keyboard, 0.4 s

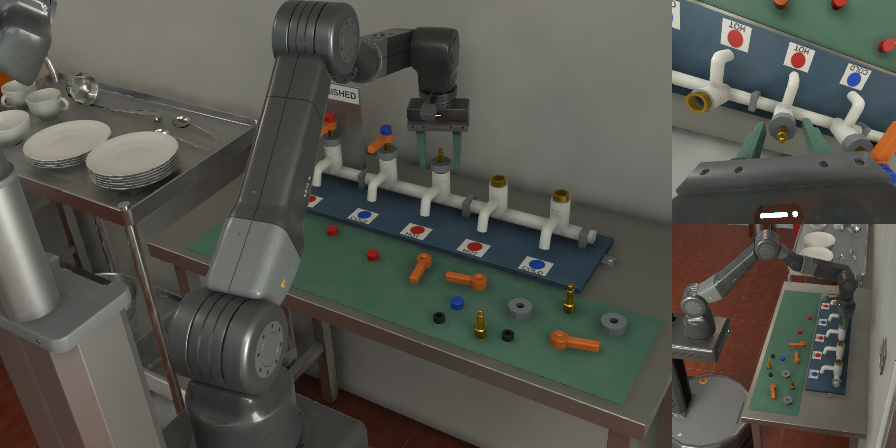R 127 782 1381, 0 100 0, -98 0 21, 52. Base. Camera 894, -5 55 83, 100 9 0

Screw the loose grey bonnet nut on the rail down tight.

> q14
